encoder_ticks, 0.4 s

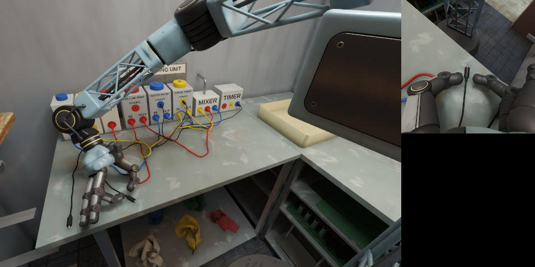R joints 4 104 56 68 123 -84 120, 534 283 825, -66 -16 -73, -37 92 13, 18, tips 0 -22 158, 30 125 157, 0 19 160, -30 125 157. Torso joints 801. Camera 119 391 1332, 59 -58 -56, -67 -74 7
2098,3228,2687,2823,3444,1097,3416,18,0,-22,158,30,125,157,0,19,160,-30,125,157,801

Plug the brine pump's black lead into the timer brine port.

2090,3244,2682,2803,3440,1103,3406,19,0,-23,158,30,125,156,0,19,160,-30,125,157,801
